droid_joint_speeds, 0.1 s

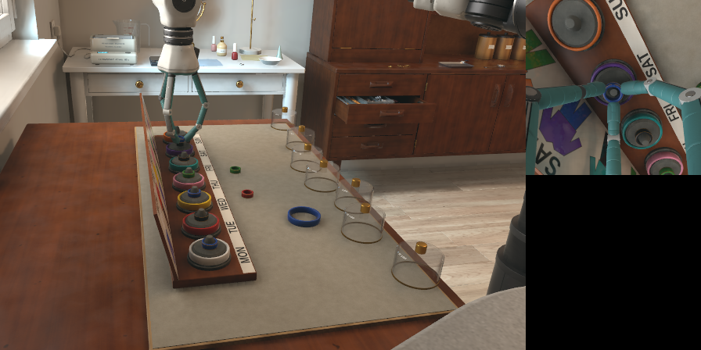R joints 111 65 -119 63 -78 78 73, 593 -543 64, 0 0 -100, -20 98 0, 18, tips 0 -17 198, 14 8 198, -11 7 198. Torso joints 265. Base. Camera 1024 429 438, -52 -76 -40, -84 54 6

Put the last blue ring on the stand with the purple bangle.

[-0.04, 0.00, 0.00, 0.00, 0.00, -0.03, 0.00, 0.98, 0.000, -0.033, 0.013, 0.024, 0.023, 0.017, -0.030, 0.014, 0.016, 0.000, 0.000, 0.000, 0.00]
